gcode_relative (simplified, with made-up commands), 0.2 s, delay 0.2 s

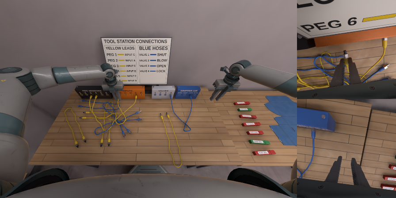R 585 -476 117, 0 0 -100, -1 -100 0, 30. L 613 230 78, 0 0 -100, 0 -100 0, 12. Base. Head 0 52. Camera 132 -1 702, 61 0 -79, 0 -100 0

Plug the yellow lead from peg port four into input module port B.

T2 G91 G1 X0.0 Y0.0 Z0.0 A0.0 B0.0 C-0.1 S0.0
